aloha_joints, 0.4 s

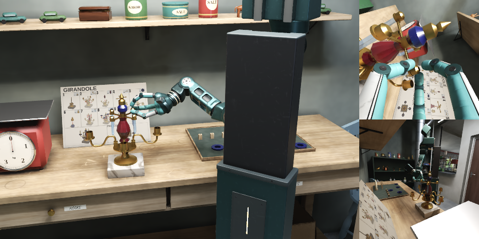R joints -78 28 85 61 -93 2, 1 591 259, -53 84 -15, 65 51 56, 17, tips 0 -18 152, 12 7 150, -16 9 152. Torso joints 775. Base. Camera -1200 -399 761, 79 51 -34, 53 -85 -1
[-1.367, 0.481, 1.491, 1.056, -1.629, 0.033, 0.11, 0.000, -0.018, 0.152, 0.012, 0.007, 0.150, -0.016, 0.009, 0.152, 0.775, 0.000, 0.000, 0.000]

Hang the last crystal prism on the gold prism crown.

[-1.368, 0.481, 1.492, 1.055, -1.630, 0.035, 0.10, 0.000, -0.015, 0.151, 0.012, 0.008, 0.150, -0.016, 0.007, 0.152, 0.775, 0.000, 0.000, 0.000]
